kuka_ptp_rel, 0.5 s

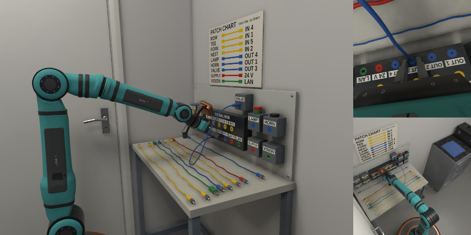R joints 6 -4 115 4 15 -5, 774 -75 94, 80 -7 -60, 9 100 0, 22. Camera 63 -1054 406, 45 88 -18, 89 -46 -3

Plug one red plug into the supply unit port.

PTP_REL {A1 -2.98, A2 -5.42, A3 -5.25, A4 -21.56, A5 11.85, A6 26.26}
